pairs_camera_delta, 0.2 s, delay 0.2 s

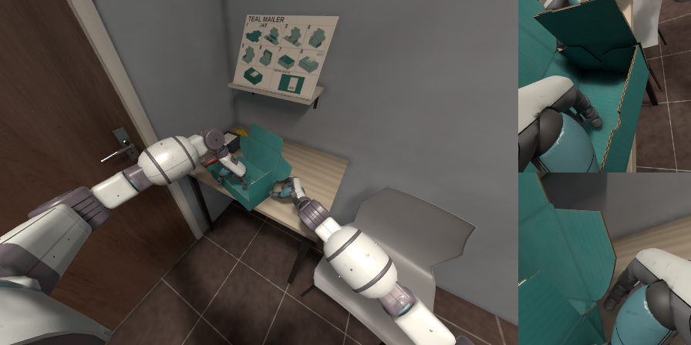R 80 69 799, -70 6 71, 52 -63 57, 32, tips 22 22 153, 21 95 155, 9 54 93. L -127 59 825, -23 70 68, -97 -20 -13, 66, tips 21 2 153, 22 -115 155, 9 -54 93. Base. Head 18 44. Camera 1426, 0 -72 -69

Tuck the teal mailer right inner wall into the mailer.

R: position x=-16 y=+7 z=-7 rotation rx=-0.2 ry=-2.8 rz=-3.7 grip=+1 thumb thumb_x=+1 thumb_y=-1 thumb_z=+0 index index_x=+0 index_y=+1 index_z=+0 middle middle_x=+0 middle_y=+0 middle_z=+0 | L: position x=-6 y=+18 z=+17 rotation rx=-0.2 ry=-3.6 rz=+3.4 grip=+4 thumb thumb_x=+0 thumb_y=+0 thumb_z=+0 index index_x=+0 index_y=-8 index_z=-1 middle middle_x=+0 middle_y=+0 middle_z=+0 | base forward=+0 left=+0 turn_left=+0.0
